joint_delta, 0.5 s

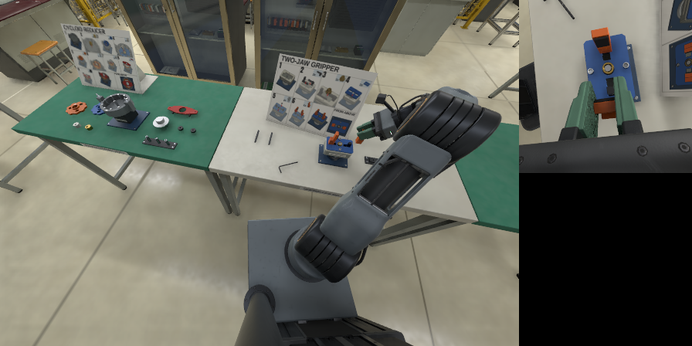R joints 46 36 84 -143 -86 -132, 457 -254 169, 20 66 -73, 96 -28 1, 20. Torso joints 449. Base. Camera 7 163 661, 51 -3 -86, -5 -100 0

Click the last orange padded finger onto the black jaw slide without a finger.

R492499504498502502480 B500500500
